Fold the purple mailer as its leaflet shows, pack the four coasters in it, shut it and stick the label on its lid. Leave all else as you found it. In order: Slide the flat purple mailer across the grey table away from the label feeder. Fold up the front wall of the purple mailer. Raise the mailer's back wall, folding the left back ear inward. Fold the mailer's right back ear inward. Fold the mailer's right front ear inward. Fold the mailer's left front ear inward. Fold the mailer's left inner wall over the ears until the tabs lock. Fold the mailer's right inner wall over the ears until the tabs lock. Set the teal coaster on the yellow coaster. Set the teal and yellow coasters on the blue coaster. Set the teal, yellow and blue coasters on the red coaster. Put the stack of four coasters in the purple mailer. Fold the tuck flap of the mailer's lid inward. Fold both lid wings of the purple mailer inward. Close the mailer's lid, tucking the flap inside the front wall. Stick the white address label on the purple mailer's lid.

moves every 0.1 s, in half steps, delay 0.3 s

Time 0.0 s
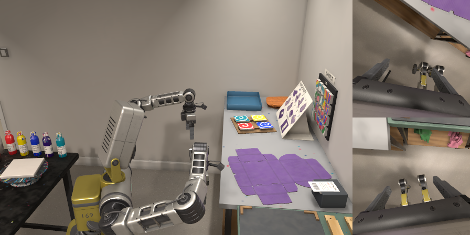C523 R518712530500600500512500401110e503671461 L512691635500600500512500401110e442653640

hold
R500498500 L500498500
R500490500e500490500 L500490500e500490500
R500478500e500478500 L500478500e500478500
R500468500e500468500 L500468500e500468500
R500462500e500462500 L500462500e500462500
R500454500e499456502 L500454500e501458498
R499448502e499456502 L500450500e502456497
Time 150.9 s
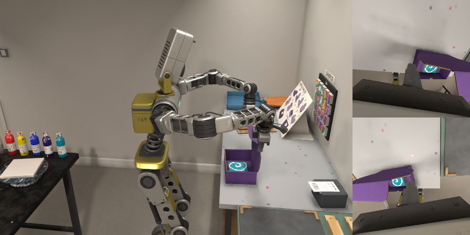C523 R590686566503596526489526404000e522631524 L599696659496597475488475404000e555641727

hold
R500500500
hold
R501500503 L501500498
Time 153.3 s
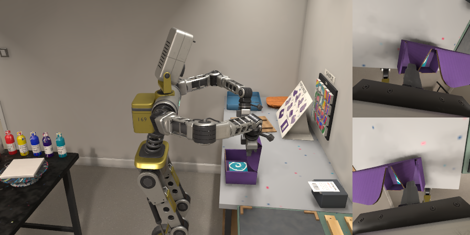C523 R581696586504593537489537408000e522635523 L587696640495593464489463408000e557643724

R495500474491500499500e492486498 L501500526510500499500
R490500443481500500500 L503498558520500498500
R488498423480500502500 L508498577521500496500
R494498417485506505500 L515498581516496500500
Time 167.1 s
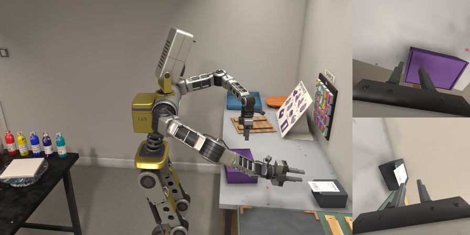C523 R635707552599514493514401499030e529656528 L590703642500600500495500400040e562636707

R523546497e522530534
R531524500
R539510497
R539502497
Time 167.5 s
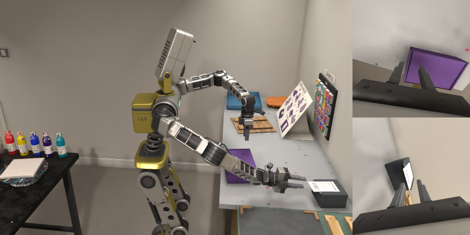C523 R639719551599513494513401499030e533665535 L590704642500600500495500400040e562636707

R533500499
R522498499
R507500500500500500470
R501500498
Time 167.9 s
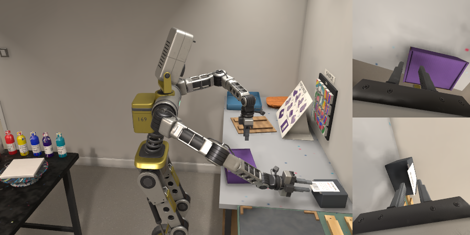C523 R647721551599513494513401499030e537669542 L590703642500600500495500400040e562636707

hold
hold
R500502500
R500490500
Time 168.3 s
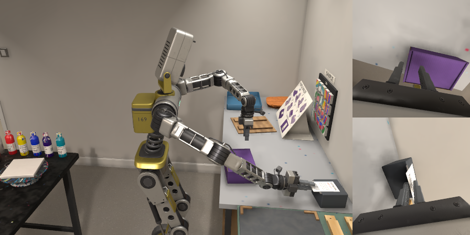C523 R649720550599513494513401499000e538669543 L590703642500600500495500400040e562636707

R500472500
R496446500
R486430501e487444460
R462430501e475436448
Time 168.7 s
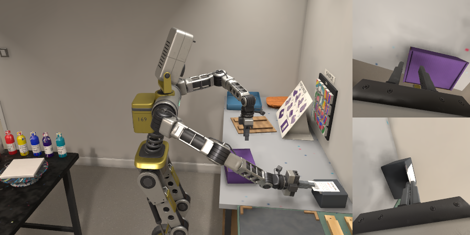C523 R649719550599513494513401499000e538667542 L590703642500600500495500400040e562636707

R439442505e459446440
R427466510e455466447
R425490516e462480461
R427502524 Le500498500
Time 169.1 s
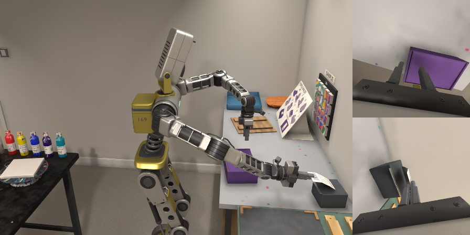C523 R643705551599514494514401499000e532655530 L590704642500600500495499400040e562636707

R427502529 L500500500
R426500535
R424506541e467522478
R426502547
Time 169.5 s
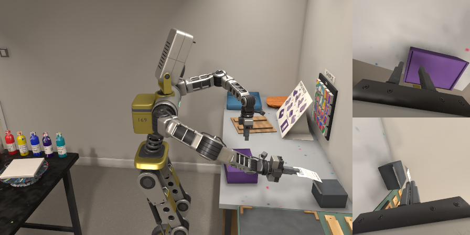C523 R626702555599514494514401499000e524651523 L590703642500600499495499400040e562635707

R425502551
R425502560
R423504566500498500500
R425504572e517520515
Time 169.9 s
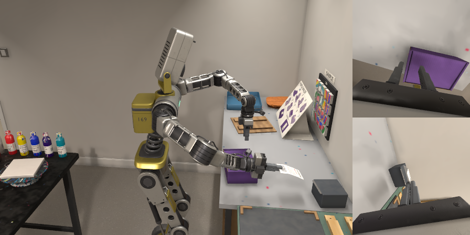C523 R609702564599514494514401499000e518655520 L590703642500600500495500400040e562636707

R424506576e532526528
R422506584e541538541
R422508588e544554552
R422508596e535582563
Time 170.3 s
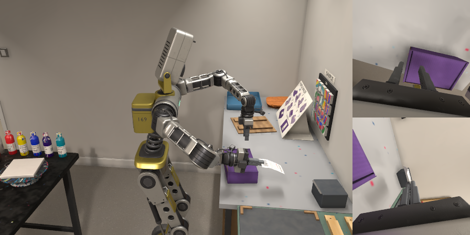C523 R592703579599514495514401499000e522660523 L590703642500600500495500400040e562635707

R426508598e515606569
R435508585e498602566
R450506568e489584558
R473504537e491548534
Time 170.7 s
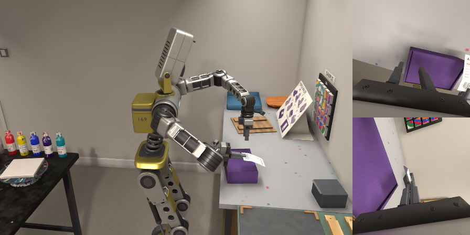C523 R575705600599514495514401499000e529677536 L590704642500600500495500400040e562636707

R493502512e497514510
hold
hold
hold
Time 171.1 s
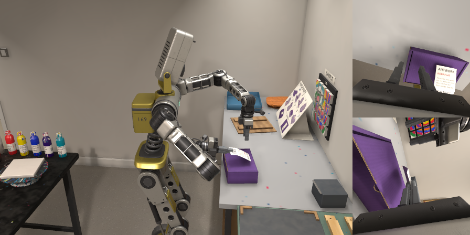C523 R566706611599514495514401499000e527689544 L590703642500600500495500400040e562636707

hold
R505514499e487510495 L496506437
R511528497499500502500e477518491 L489512377
R508528495e481516493 L487522369502500501500
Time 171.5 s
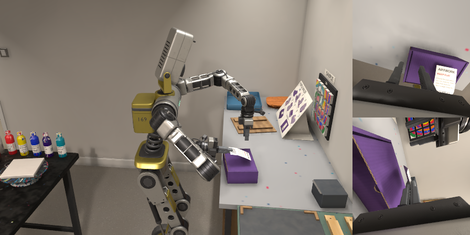C523 R566706611599513495513401499000e527689544 L590703642500600500495500400040e562636707

R502522501 L491532394
R498522503 L493542426
R495526501500498500500 L496548451
R491526499 L498550476
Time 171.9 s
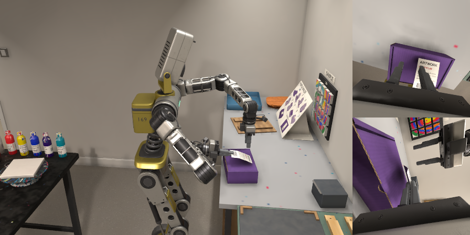C523 R567711611599514495514401499000e523692543 L588707619499600500495500400040e563640683

R488524500e483516501 L500550493e497522486
R493514500 L500542500
L500528500
R500500500 L500514500
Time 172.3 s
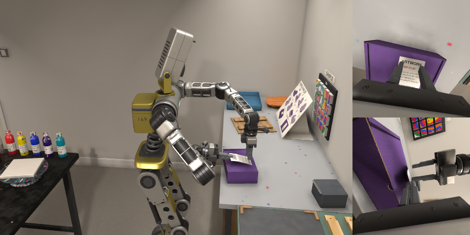C523 R566716611599514496514401499000e521694543 L588717610499600500495500400040e562647675

R500500500500500500514
R500496500500500507500
R499492502500500516500
R485492502501500522500
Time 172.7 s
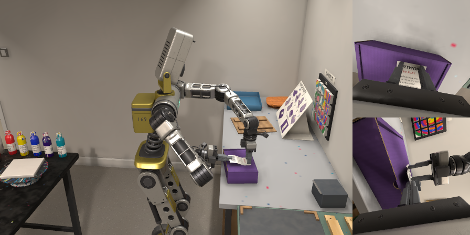C523 R565717611599514496514401499000e520695543 L588721610500600500495500400040e562648675

R469494493502504524500 L500510500
R476488451503524518500e466518487 L500498500
R490484408501540510500e438526475 L493486500
R500486391500532504500e423504445 L460484502
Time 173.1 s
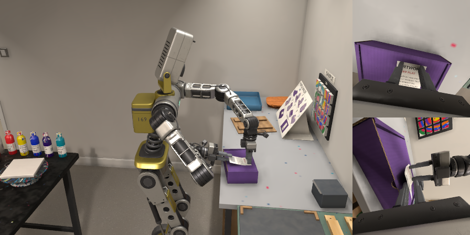C523 R563716611596526495526403499014e520694542 L588721610500600500495500400040e562648675

R509490391501516503500e430464421 L430494505500498500500
R513494396e443436415 L447514503
R517496401500504500500e453426423 L481528500
R536496412501504503500 L497522501
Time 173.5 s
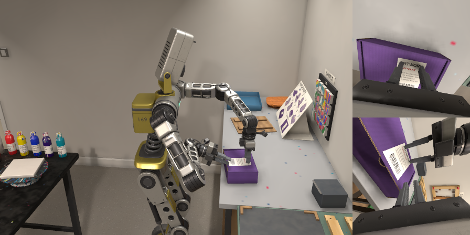C523 R561713592591534475533406492014e505694531 L582719610500600500495500400040e562645678

R557498424501504505500 L500512500
R565500441 L500498500
R560498459502502504500 L495484501
R536498479 L461482503
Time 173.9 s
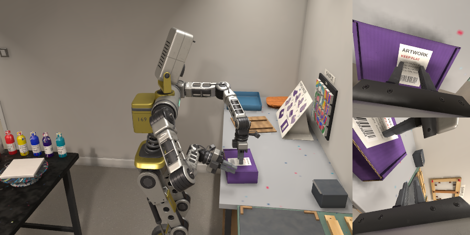C523 R567712571589535473534406490014e498679517 L577721611500600500496500400040e562646678

R510498494500500500540 L430492505
R499500502500500500540 L447514503
R499500502500500500528 L481530500e499508497
L498524499
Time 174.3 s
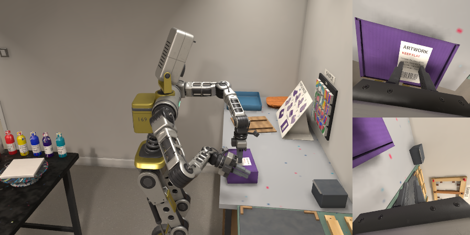C523 R578712564588538472536407488017e498676516 L571719611500600500495500400040e563644680

L501510498
R501502498 L501496498
L502476504
L508446526
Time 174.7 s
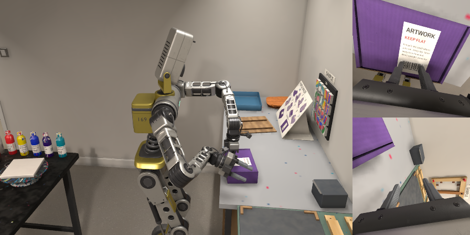C523 R577711564588537472536407489060e498676516 L566722611500600500496500400040e563644680

L511428548
L515424560
L514428559e494450564
L511438548e492458549
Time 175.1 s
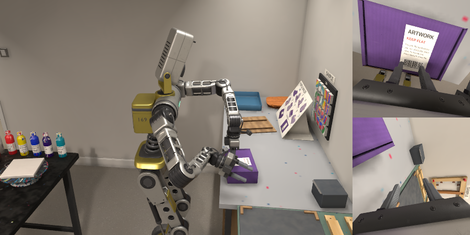C523 R578712564588538472536407489060e498676516 L567714615500600500495500400040e563639686

L508452537
L506474522
hold
hold
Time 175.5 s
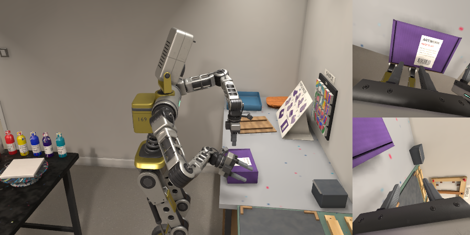C523 R577712564588537472536407489060e498676516 L570699627500600500495500400040e562630698

hold
hold
hold
L501502498
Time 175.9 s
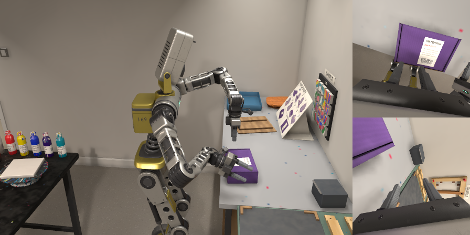C523 R578712564588538472536407489060e498676516 L570697629500600500495500400040e562630699

R501502503
hold
hold
hold
hold
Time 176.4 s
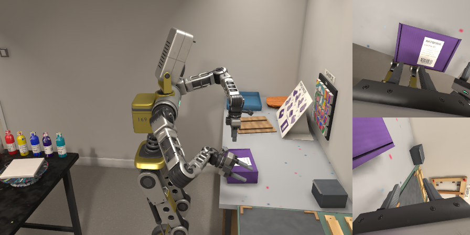C523 R578712564588538472536407489060e498676516 L571697628500600500495500400040e562630699

hold
hold
hold
hold
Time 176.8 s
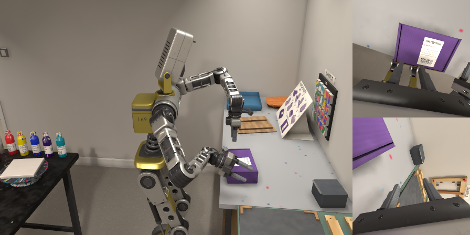C523 R578712564588538472536407489060e498676516 L571697628500600500495500400040e562630699

hold
hold
hold
hold
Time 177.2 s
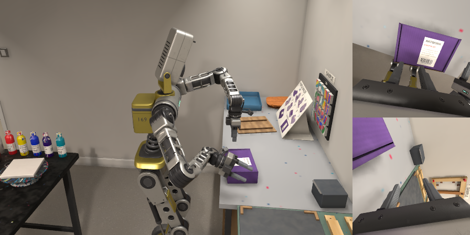C523 R578712564588538472536407489060e498676516 L571697628500600500495500400040e562630699

done
